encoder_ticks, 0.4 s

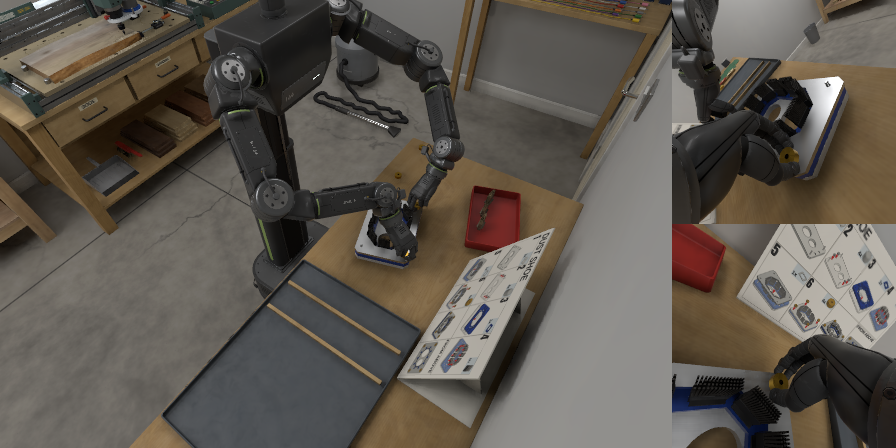R joints 49 29 -80 87 17 -70 85, 552 -120 904, 0 0 -100, 97 -25 0, 17, tips 11 24 104, 20 52 105, 5 53 106, -8 36 47, -18 35 43. L joints 63 27 -96 70 112 -49 -77, 492 62 903, 0 1 -100, 20 98 1, 16, tips 14 -25 104, 20 -54 105, 6 -54 105, -9 -35 47, -18 -35 43. Torso joints 883. Base. Camera 831 -752 1873, -40 48 -78, 80 59 -5
2604,2381,1135,3036,2237,1256,3011,17,11,24,104,20,52,105,5,53,106,-8,36,47,-18,35,43,2765,2360,960,2841,3321,1487,1176,16,14,-25,104,20,-54,105,6,-54,105,-9,-35,47,-18,-35,43,883,0,0,2048

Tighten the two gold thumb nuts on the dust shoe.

2616,2404,1129,3063,2256,1287,2961,22,11,21,104,20,55,105,4,56,106,-8,36,47,-18,35,43,2779,2386,947,2893,3298,1531,1263,21,14,-22,105,20,-56,105,5,-57,106,-9,-35,47,-18,-35,42,884,0,0,2048
